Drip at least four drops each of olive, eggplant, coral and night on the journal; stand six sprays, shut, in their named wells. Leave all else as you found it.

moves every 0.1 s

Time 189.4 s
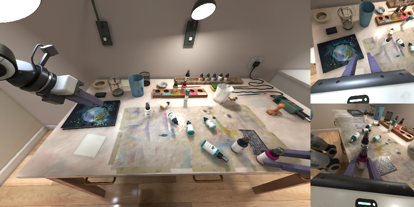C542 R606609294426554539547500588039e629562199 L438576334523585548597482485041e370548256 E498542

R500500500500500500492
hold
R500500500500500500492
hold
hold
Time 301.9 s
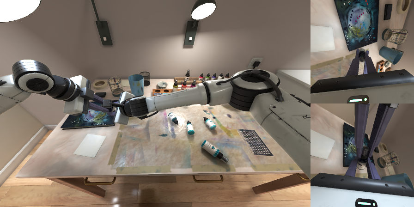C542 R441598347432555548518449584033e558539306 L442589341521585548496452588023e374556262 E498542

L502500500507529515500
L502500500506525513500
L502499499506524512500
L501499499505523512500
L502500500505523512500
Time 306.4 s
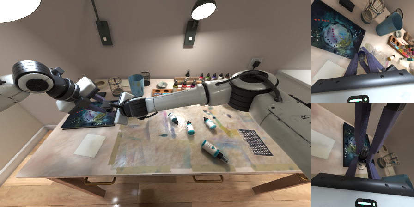C542 R441599347432555548517448584033e558540306 L442590341522585548570452553032e373554261 E498542

hold
L500499500500500500494
hold
L500500500
hold
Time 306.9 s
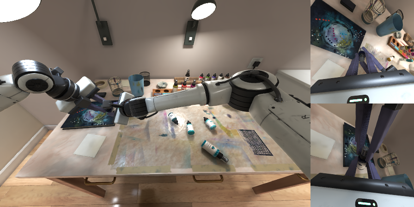C542 R441599347432555548517448584033e558539306 L442589341522585548570452553026e373553261 E498542

L500500500500501500494
hold
L500499500500500500494
hold
hold
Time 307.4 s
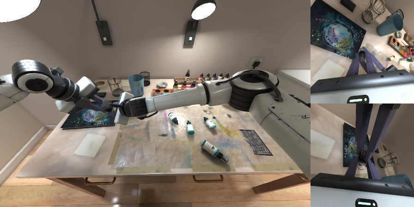C542 R441599347432555548518448584033e558539306 L442589341522585547570452553023e373553261 E498542

L501500501
hold
hold
L500499500503510505500
L500499500505520510500
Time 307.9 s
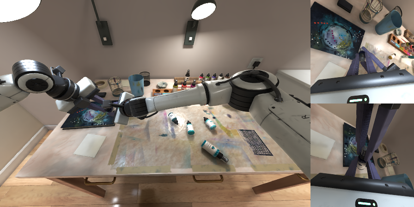C542 R441599347432555548518448584033e558539306 L442589341522585547578455544023e373553261 E498542

L500500501506523512500
L501500501506523513500
L500500500506523513500
L500500500507523512500
L500500501507523512500
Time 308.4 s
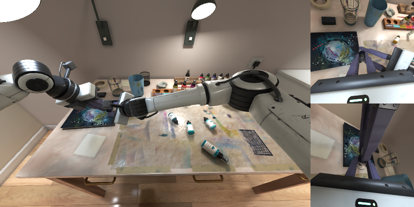C542 R441599347432555549517448584033e558539306 L442590341522585547597475501023e373552261 E498542

L501499501506523512500
L501499501506523512500
L501499501507523512500
L501500500507523512500
L501500500506522511500
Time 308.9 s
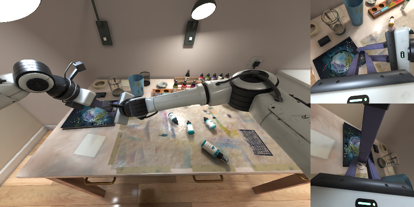C542 R441599347432555549517448583033e558539306 L442590341522586547591500458023e373551261 E498542

L501500501504514507500
L501499501
hold
hold
L501499500501500499510
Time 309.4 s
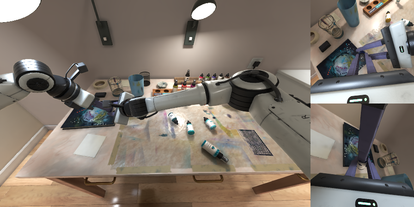C542 R441599347432555549518448584033e558539306 L442590341522586547587505450023e373551262 E498542

L501499500501500499509
hold
L501500501
hold
hold
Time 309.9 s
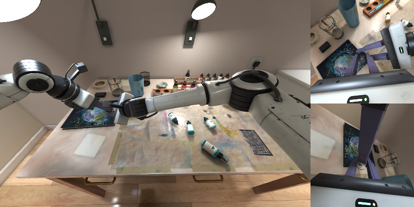C542 R441599347432555548517448584033e558540306 L442589342522585548587505450032e373551261 E498542

L499500499497491495500
L500500499492472485500
L500500500489458477500
L500500500488454474500
L500500500488454474500
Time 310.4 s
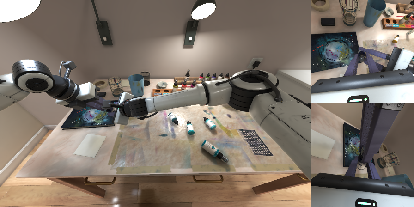C542 R441599347432555548517448584033e558539306 L442589341523585547591464521032e373553261 E498542

L500501500488453474500e500503499
L500500500488453475500
L500500500487454475500
L500500500487454474500
L500500500488453474500
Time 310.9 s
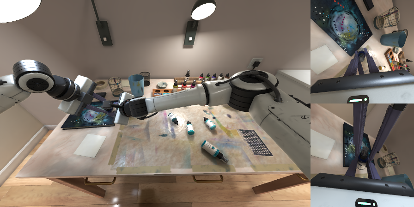C542 R441599347432555548517448584033e558540306 L442590341522585547526448581032e374555262 E498542

L500500500488453474500
L500500500488454474500e501504500
L500500500487454474500
L500500500487453474500
L500500500488453475500
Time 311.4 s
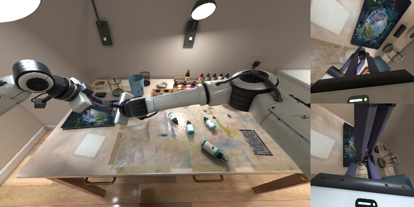C542 R441599347432555548517448584033e558540306 L442589341522585547432479570032e375558262 E498542

L500500500488454475500
L500500500488454474500e502504501
L500500500487453474500
L500500500487453474500
L500500500488453474500
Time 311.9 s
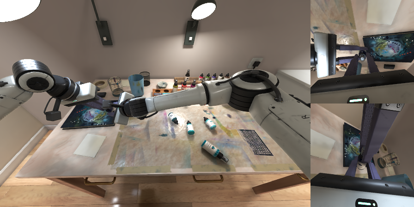C542 R441599347432555548517448584033e558539306 L442589341522585547408535481032e377562263 E498542

L500500500490463479500
L500500500495481489500
hold
hold
L500500500500501500494
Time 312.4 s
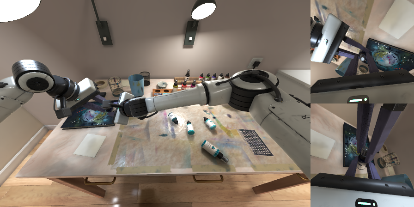C542 R441599347432555548517448584033e558539306 L442589341523585547417542464032e377563263 E498542

hold
hold
L500500500500500500494
hold
L501500500500500500494
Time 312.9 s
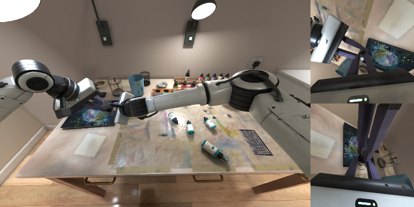C542 R441599347432555548517448584033e558539306 L442589341523585547416542464023e377563263 E498542

hold
hold
hold
hold
L500500500503510506500
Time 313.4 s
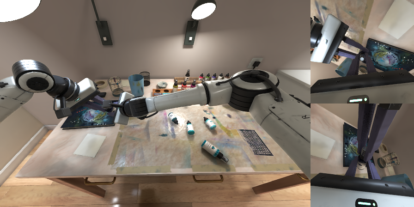C542 R441599347432555548517448584033e558540306 L442589341522585547413539470023e377563263 E498542

L500500500506520511500
L500500500506523513500
L501500500506523513500
L501500500507523512500
L500500500507523512500
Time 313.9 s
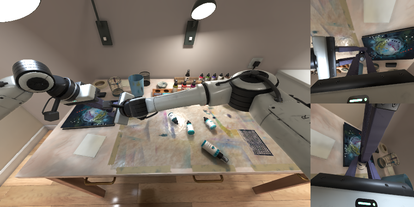C542 R441599347432555549517447583033e558540306 L442589341522585547403520511023e376561263 E498542

L500499500507523513500
L501500501507523513500
L501500501506523512500
L500500500506523512500
L500500500507523512500
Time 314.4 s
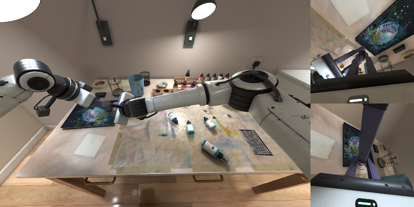C542 R441599347433555549518448583033e558540306 L442589341522586547415494552023e376560263 E498542

L500500500507523512500
R500500499499498500500 L500500500505518509500
R500500500500499500500 L500500500498493497500
R500500500500499499500
hold
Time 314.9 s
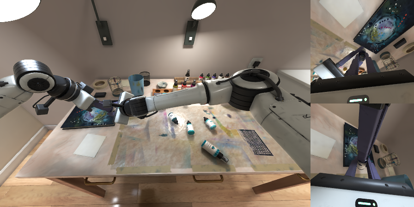C542 R441599347432556548516448584033e558539306 L442589341522585547419488558023e375559263 E498542

hold
R500500501501502501500
L500500500500500500500
L500500500501505502500
L500500500502508504510
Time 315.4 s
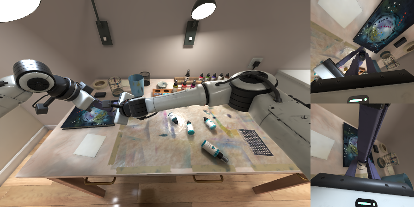C542 R441599348433555550519448583033e558540306 L442589342522585547422486561023e375559263 E498542

L500500499501506503509
hold
hold
hold
hold
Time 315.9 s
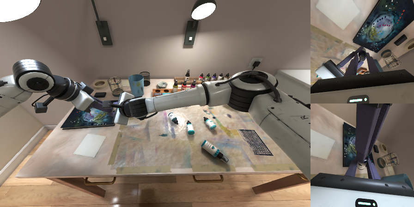C542 R441599347432555549518448583033e558540306 L442589341522585547424485564032e375559263 E498542

hold
hold
L495487493501500500509
L491474485
L489470482500499499500
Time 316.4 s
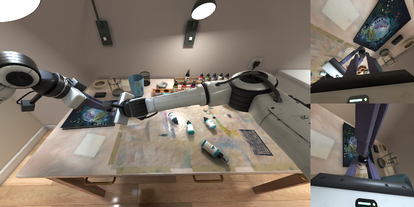C542 R441599347432555549518448583033e558540306 L439580336522585548424485563032e372555259 E498542

R501500500500501500500 L490473484
R505500504499503501500 L494483490
R511499509498504502500
R520499518496508503500
R529499526494512504500
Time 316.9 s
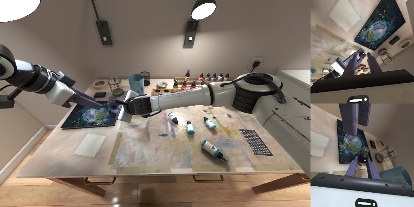C542 R447598353436555553528452583033e562541306 L437576334523585548424485563041e371553258 E498542

R534498530493514505500e520502499
R536498532493515506500e522501498
R537497533494515506500e519503498
R537498533494515506500e519505497
R537497533494515507500e517505497
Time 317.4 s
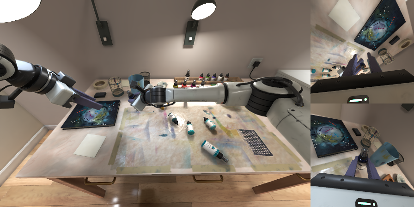C542 R467597371446556563555468577033e573543305 L438576334523585548424485563041e371553258 E498542

R537498532494515507500e516504497
R537498532495516507500e513503497
R537497533495516507500
R537497532496515508500
R537499532496515508500
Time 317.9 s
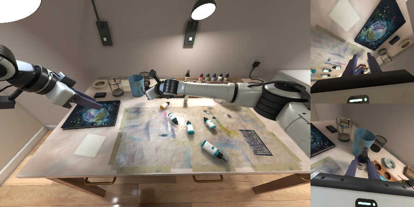C542 R488597389457555571579485559033e580546304 L438577334523585548424485563041e371553258 E498542

R537498532497515509500
R536497532497515508500
R530499530497513507500
R522500527498510506500e496500501
R511503522499506503500
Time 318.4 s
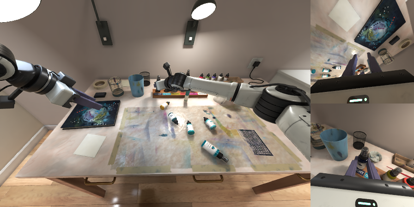C542 R504596405467555577592499540033e581548303 L438576334523585548424485563041e371553258 E498542

R501504517500503501500
R497503512
R498502507
R499501503
hold
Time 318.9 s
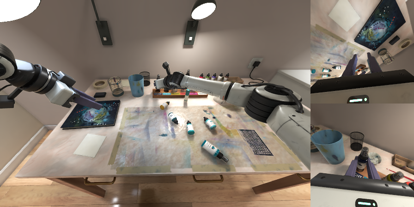C542 R503597410468554578592499538033e576549304 L438576334523585548424485563041e371553258 E498542

hold
hold
hold
hold
hold
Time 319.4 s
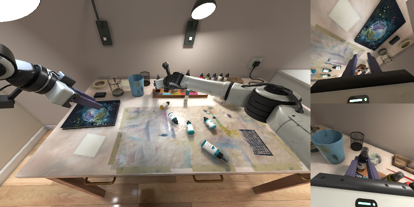C542 R503597410468554578592499538033e576549304 L438576334523585548424485563041e371553258 E498542

R500501500
R500503500
R500505500
R500506500499500500500
R500506500
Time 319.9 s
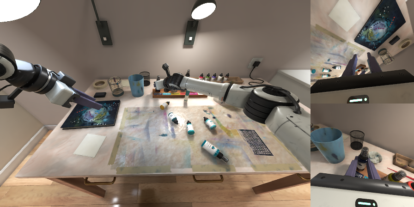C542 R503600410468555577592500538033e575550304 L437576334523585548424485563041e371553258 E498542

R499506500
R499505500
R500505501
R500505500
R500505500
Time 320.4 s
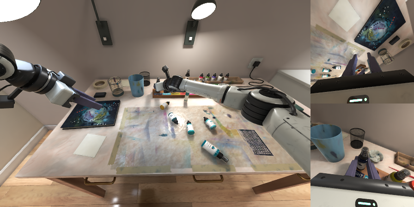C542 R503603410468555577592500538033e575552304 L438576334523585548424485563041e371553258 E498542

R500505500
R500506500
R500506500
R500505500
R500505500
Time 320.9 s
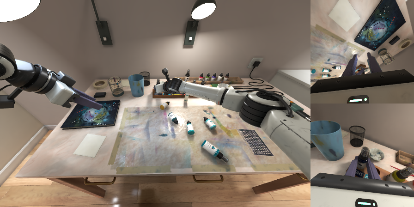C542 R503606410468555577592500538033e574553304 L438576334523585548424485563041e371553258 E498542

R499505500
R499505500
R500503500
hold
hold
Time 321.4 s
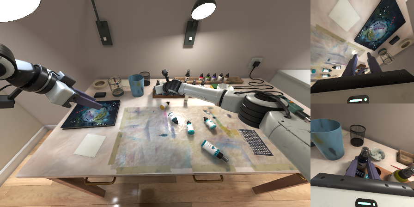C542 R503607410468555577592500538033e574554304 L438576334523585548424485563041e371553258 E498542

hold
hold
hold
hold
hold
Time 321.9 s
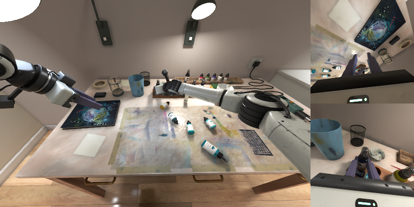C542 R503607410468555577592500538033e574554304 L438576334523585548424485563041e371553258 E498542

hold
hold
hold
hold
hold
